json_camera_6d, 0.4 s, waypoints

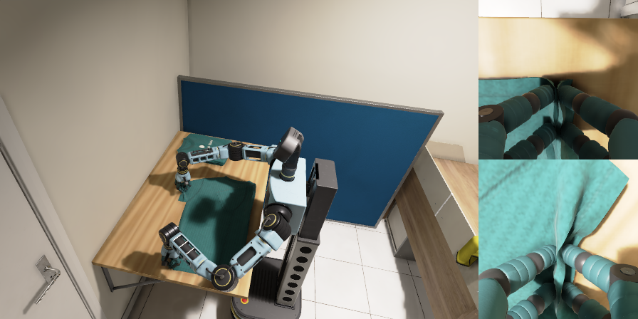R -336 174 1732, -10 78 62, -91 18 -38, 0, tips 19 -6 131, 19 9 132, -19 8 132, -19 -8 132. L -312 480 1354, -8 78 63, -98 -18 9, 0, tips 18 7 132, 19 -10 131, -19 -8 132, -19 9 132. Base. Camera 1259, 8 -78 -62
{"right": {"position": [-0.336, 0.174, 1.732], "rotation": [0.405, 0.599, -0.691, -0.909, 0.181, -0.375], "gripper": 0.000, "thumb": [0.019, -0.006, 0.131], "index": [0.019, 0.009, 0.132], "middle": [-0.019, 0.008, 0.132], "ring": [-0.019, -0.008, 0.132]}, "left": {"position": [-0.312, 0.480, 1.354], "rotation": [-0.183, 0.605, -0.775, -0.980, -0.177, 0.094], "gripper": 0.000, "thumb": [0.018, 0.007, 0.132], "index": [0.019, -0.010, 0.131], "middle": [-0.019, -0.008, 0.132], "ring": [-0.019, 0.009, 0.132]}, "base": [0.000, 0.000, 0.000]}

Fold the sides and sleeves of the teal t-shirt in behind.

{"right": {"position": [-0.330, 0.164, 1.723], "rotation": [0.404, 0.597, -0.693, -0.910, 0.184, -0.372], "gripper": 0.000, "thumb": [0.019, 0.024, 0.110], "index": [0.019, -0.035, 0.095], "middle": [-0.019, -0.036, 0.094], "ring": [-0.019, 0.034, 0.096]}, "left": {"position": [-0.312, 0.480, 1.354], "rotation": [-0.183, 0.607, -0.773, -0.980, -0.173, 0.096], "gripper": 0.000, "thumb": [0.018, -0.025, 0.109], "index": [0.019, 0.032, 0.097], "middle": [-0.019, 0.033, 0.096], "ring": [-0.019, -0.034, 0.096]}, "base": [0.000, 0.000, 0.000]}
